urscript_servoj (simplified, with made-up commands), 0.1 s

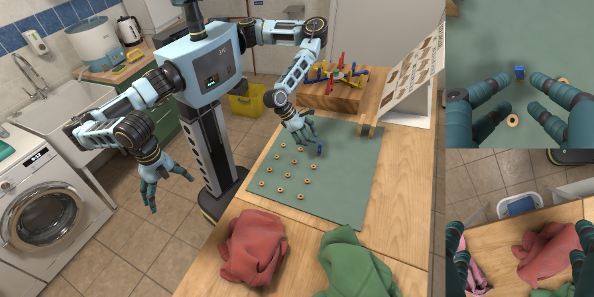R joints -52 84 69 114 -86 107 110, 361 -441 257, 0 0 -100, 0 100 0, 112, tips 19 -66 131, 19 66 131, -19 66 131, -19 -66 131. L joints 91 24 -113 113 -129 88 31, 470 101 96, 50 27 -82, 42 -91 -4, 18, tips 19 18 131, 19 -16 130, -19 -17 130, -19 17 130. Torso joints 728. Base. Camera 840 -543 776, -62 40 -68, 68 71 -19
right: servoj([-0.9040, 1.4727, 1.2051, 1.9929, -1.5028, 1.8677, 1.9161])
right: rq_move(0)
right: set_thumb([0.019, -0.066, 0.131])
right: set_index([0.019, 0.066, 0.131])
right: set_middle([-0.019, 0.066, 0.131])
right: set_ring([-0.019, -0.066, 0.131])
left: servoj([1.5862, 0.4242, -1.9694, 1.9774, -2.2482, 1.5347, 0.5406])
left: rq_move(214)
left: set_thumb([0.019, 0.018, 0.131])
left: set_index([0.019, -0.016, 0.130])
left: set_middle([-0.019, -0.017, 0.130])
left: set_ring([-0.019, 0.017, 0.130])
set_torso([0.728])
set_base([0.000, 0.000, 0.0000])

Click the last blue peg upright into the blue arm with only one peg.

right: servoj([-0.9021, 1.4740, 1.2075, 1.9899, -1.5012, 1.8714, 1.9146])
left: servoj([1.5783, 0.5447, -1.8310, 1.8583, -1.9380, 1.4024, 0.2327])
left: rq_move(209)
left: set_index([0.019, -0.018, 0.131])
left: set_middle([-0.019, -0.018, 0.131])
left: set_ring([-0.019, 0.018, 0.131])
set_torso([0.726])
set_base([0.000, 0.000, 0.0002])
